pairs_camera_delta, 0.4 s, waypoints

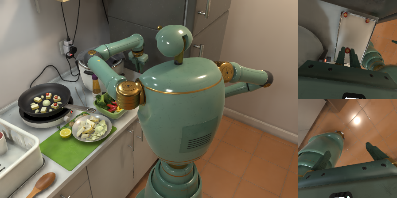R 374 148 1703, -2 79 61, 91 -24 33, 110. L -55 -176 1636, 7 71 70, 83 35 -43, 16. Base. Camera 1869, 1 -79 -61

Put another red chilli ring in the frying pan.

R: position x=+0 y=+0 z=+0 rotation rx=+0.0 ry=+0.0 rz=+0.0 | L: position x=-105 y=+5 z=-103 rotation rx=-0.6 ry=-0.3 rz=+0.3 grip=-3 | base forward=+0 left=+0 turn_left=+0.0
